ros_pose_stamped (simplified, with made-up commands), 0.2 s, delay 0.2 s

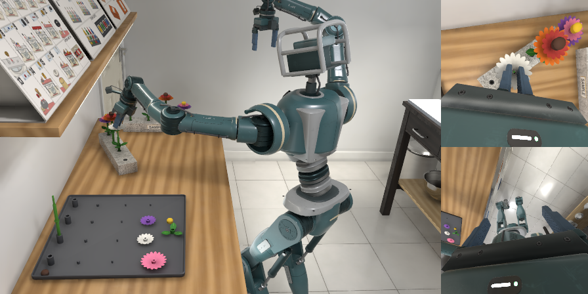R 395 -132 485, 0 0 -100, 0 -100 0, 110. L 646 466 179, 37 22 -90, 51 -86 0, 13. Base. Camera -841 1236 899, 66 -61 -45, -66 -75 4
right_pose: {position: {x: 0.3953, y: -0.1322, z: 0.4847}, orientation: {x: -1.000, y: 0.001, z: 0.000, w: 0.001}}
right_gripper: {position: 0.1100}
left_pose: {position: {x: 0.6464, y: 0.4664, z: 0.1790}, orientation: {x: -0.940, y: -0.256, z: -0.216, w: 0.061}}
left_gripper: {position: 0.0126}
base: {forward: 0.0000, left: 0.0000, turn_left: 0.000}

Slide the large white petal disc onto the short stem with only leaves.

right_pose: {position: {x: 0.3952, y: -0.1324, z: 0.4845}, orientation: {x: -1.000, y: 0.001, z: 0.000, w: 0.001}}
left_pose: {position: {x: 0.6504, y: 0.4655, z: 0.1555}, orientation: {x: -0.940, y: -0.256, z: -0.218, w: 0.061}}
left_gripper: {position: 0.0004}
